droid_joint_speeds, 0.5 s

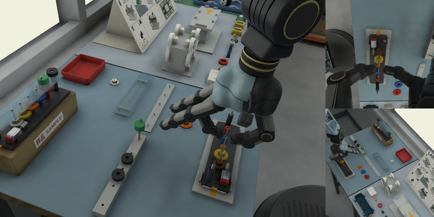R joints -9 29 12 129 -20 21 42, 539 167 84, 5 0 -100, 100 -6 5, 13, tips 0 -20 158, 30 125 157, 0 17 160, -30 122 160. Torso joints 495. Camera 594 589 502, 15 -74 -66, -96 -26 8

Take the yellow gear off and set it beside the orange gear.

[-0.08, 0.12, -0.10, 0.00, -0.05, -0.14, 0.05, 0.91, 0.000, 0.000, 0.000, 0.000, 0.000, 0.000, 0.000, 0.000, 0.000, 0.000, 0.000, 0.000, 0.000]
